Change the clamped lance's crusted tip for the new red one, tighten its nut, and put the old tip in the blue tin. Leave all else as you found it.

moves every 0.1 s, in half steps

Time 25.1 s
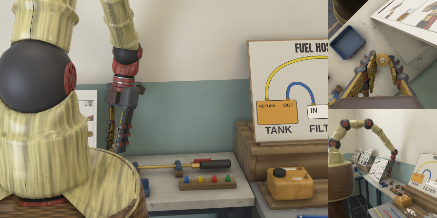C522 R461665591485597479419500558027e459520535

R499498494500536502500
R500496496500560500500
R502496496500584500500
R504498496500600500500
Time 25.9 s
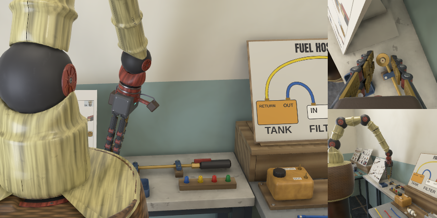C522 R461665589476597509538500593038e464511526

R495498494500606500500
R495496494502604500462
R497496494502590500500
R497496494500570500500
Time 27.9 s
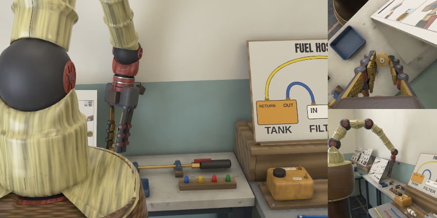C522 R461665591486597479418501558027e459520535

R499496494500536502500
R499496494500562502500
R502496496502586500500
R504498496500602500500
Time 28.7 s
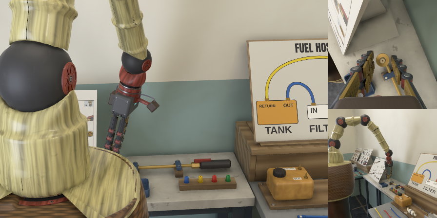C522 R461665589475597507528500596038e464512526

R497496492500604500500
R495496494500602500462
R496496496500590500500
R498496496500572500500
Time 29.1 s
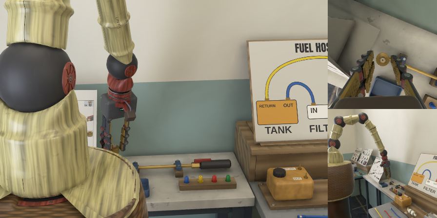C522 R461665588488597523590500544038e460506522

R500498498500536500500
R500498496500500500500
R502496498500466500500
R502496498500438500500e519518506
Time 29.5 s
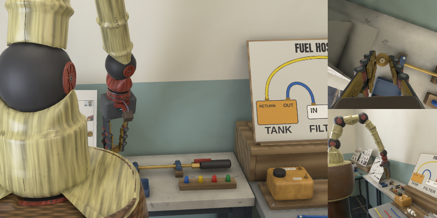C522 R461665588488597523589500545028e459506522

R502496500500414500500
R502496500500400500500
R500496500502394500500
R498496500502394500500
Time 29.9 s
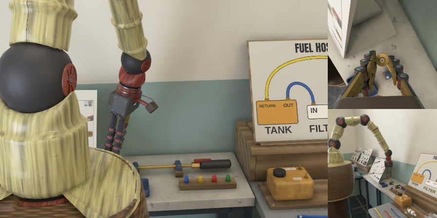C522 R462665589475597506527501596027e464511525

R498496500502394500500
R496496500502394500500
R494496501502394500500
R494496499502396502500
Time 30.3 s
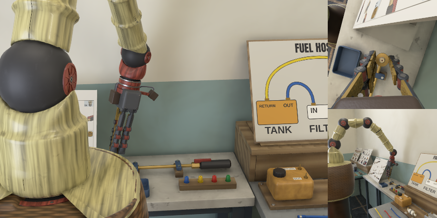C522 R462665590477597488458501591027e463517531

R494496499502410502500
R494496497502428502500
R496496496502460502500
hold
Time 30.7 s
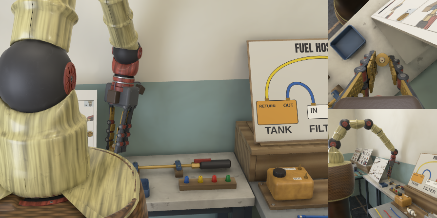C522 R461665591486597478417501556027e459520534

hold
R497496494500504502511
R497496494500514502500
R499496494500538502500
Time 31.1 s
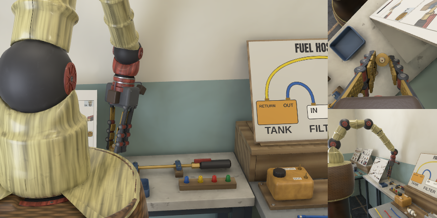C522 R461665591485597479420501559027e459520534

R499496492500562502500
R501496494502584500500
R504498496500600500500
R502498496500606502500
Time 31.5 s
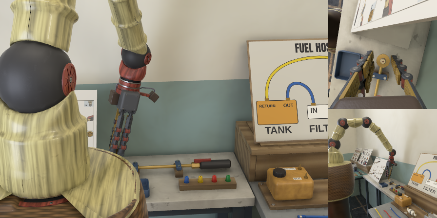C522 R461665589476597491467500594038e463516530

R502496496500608502500
R499496494500608500500
R497496492500606500500
R495496492500606500500
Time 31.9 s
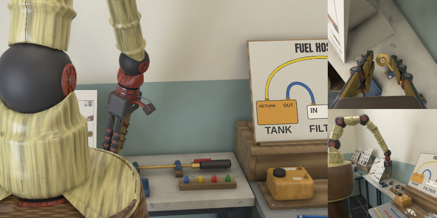C522 R461665589478597514556500583038e463511524

R495496494500602500462
R498496496500590500500
R498498496500570500500
R498498496500536500500
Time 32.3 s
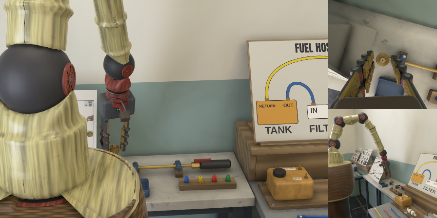C522 R460665588490597524593500536038e458506522

R500498498500500500500
R502496498500466500500e511510509
R504496498500438500500
R502496498500416500500
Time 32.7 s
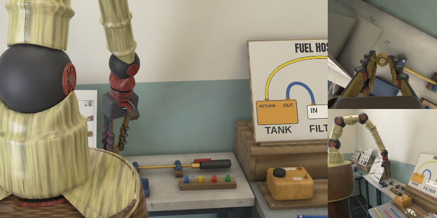C522 R461665589485597521582500557028e460507522

R502496500500400500500
R500496500500392500500
R500496500502392500500
R498496500502394500500
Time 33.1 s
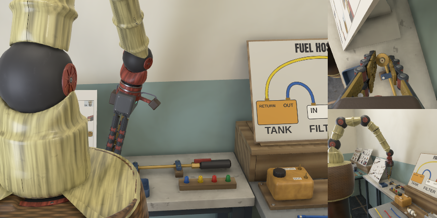C522 R462665589474597501507501600027e464513526

R496496500502394500500
R496496500502394500500
R494498501502396500500
R494498499502410502500
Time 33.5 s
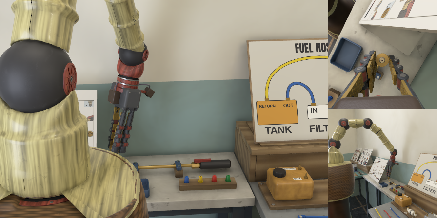C522 R461665590481597482434501575027e461519532

R496498498502430502511
R496498496502464502500
R498496496502498502500
R499496494502534502500
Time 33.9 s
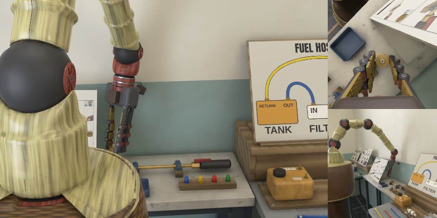C522 R461665590484597480422500562033e459520534

R502496496500562500500
R502494496500584500500
R502494496500600500500
R501494494500606500500
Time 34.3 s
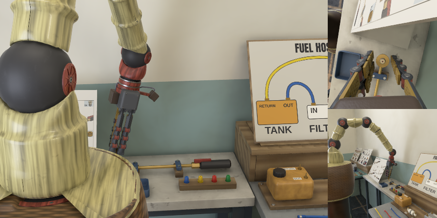C522 R461664589475597494477501597038e463516530

R501494494502608500500
R499492494502608500500
R499494492500606502500
R497494494500604502500
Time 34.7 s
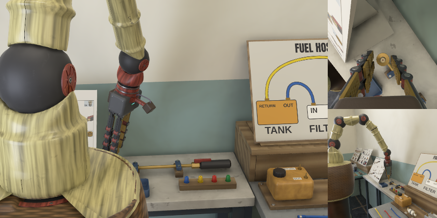C522 R461664589477597512547500588038e463510523

R495494494500602500462
R495494494500590500500
R498496496500572500500
R498496498500536500500
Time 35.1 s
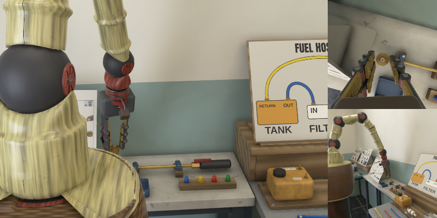C522 R461663588491596525593500536030e458505521

R500498496500500500500
R502498496500466500500e511510509
R502498498498440500500
R502498500498418500500
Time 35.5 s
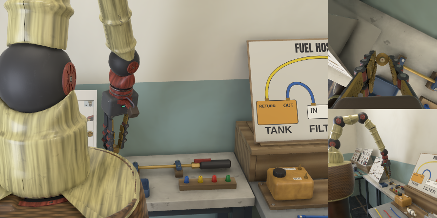C522 R461663588484597520578500563027e460506521

R502498500500402500500
R500498500502396500500
R498498500502396500500
R498498500502396500500
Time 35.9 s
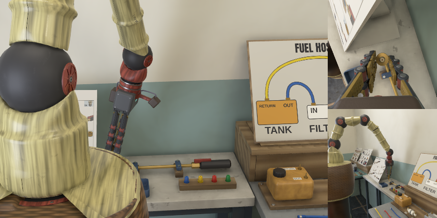C522 R462663589474597502511501599027e464512525

R496498500502396500500
R496498500502396500500
R494498501502400500500
R494496499502412500500
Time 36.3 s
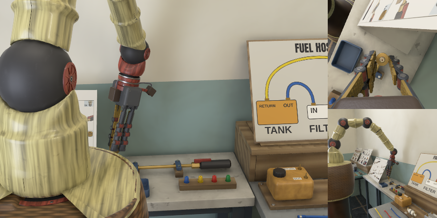C522 R462663590479597484439500579027e462517531

R496494498500428500500
R496492496500454500500
R496490496500476500500
hold
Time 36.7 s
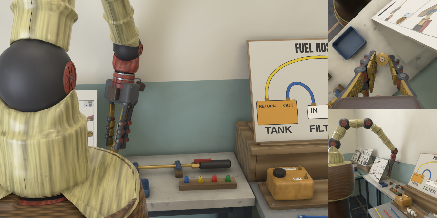C522 R461662590485597479417500556027e459519533

R498494496500498500500
hold
hold
hold
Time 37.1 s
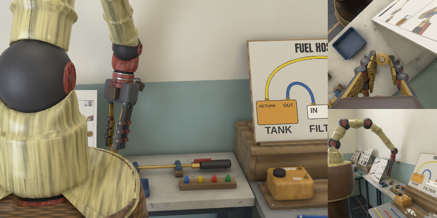C522 R461662590485597478417500556027e459519533

hold
R500496500
hold
hold
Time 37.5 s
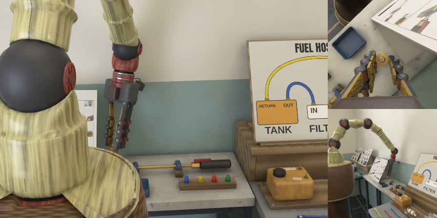C522 R461662591485597478417500556027e459519533

hold
R502482498
R500466498
R500454502502506500500
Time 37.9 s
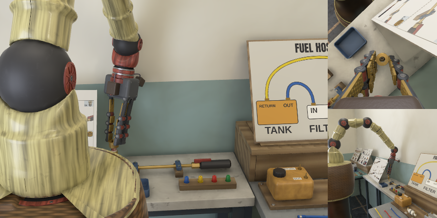C522 R461657591485597479418500557027e459517532

R501456508502518498500
R502472526502546498500
R502496542502572498500
R503530552500586500500
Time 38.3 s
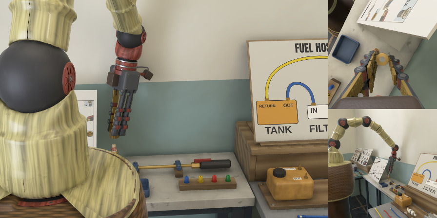C522 R461654598480597487447501585027e460514531

R503560552500586502500
R504584540502568504500
R502594524502548504500
R501588508502526502500
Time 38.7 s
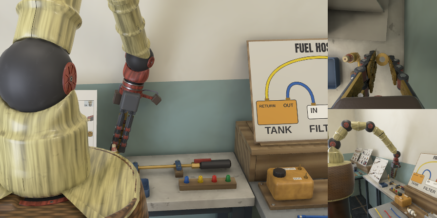C522 R462673606474597496490501600027e464527537

R500570502502510500500
R500546498
R500528496502502500513
R500512498
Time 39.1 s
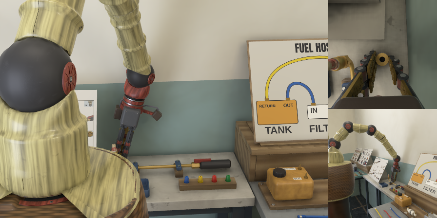C522 R462683606474597498493500600027e465536540

hold
hold
hold
hold
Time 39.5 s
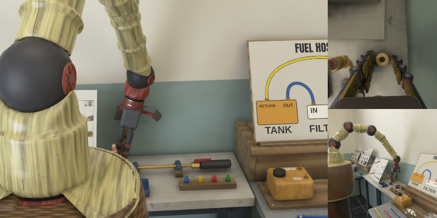C522 R462683606474597498493500600040e465536540

hold
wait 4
R500496496
hold
hold
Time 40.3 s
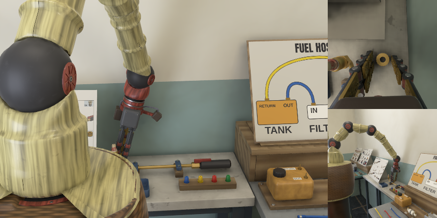C522 R462683606474597498493500600040e465536540

hold
R498478498
R500456498500500500485
R502428498
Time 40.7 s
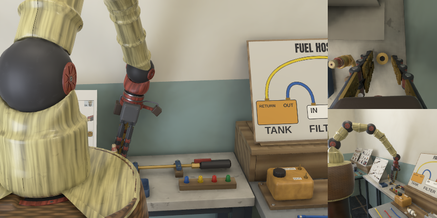C522 R462677606474597498493500600040e465533539

R505408493
R513394493
R519392488
R525394486
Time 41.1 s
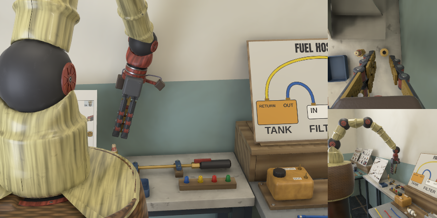C522 R465655604474597499493499600026e465517532

R530398481
R532406473500504500500
R529418465502514500500
R516438456504540500500
